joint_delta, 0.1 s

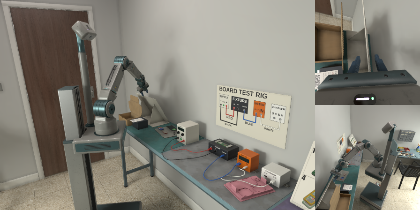R joints -65 39 3 83 13 19 110, 327 675 298, 16 62 -77, 78 40 48, 44. Torso joints 598. Base. Camera 332 -1324 701, 6 97 -26, 100 -7 -4

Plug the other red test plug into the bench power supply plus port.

R512521509490503489488500 B500500500
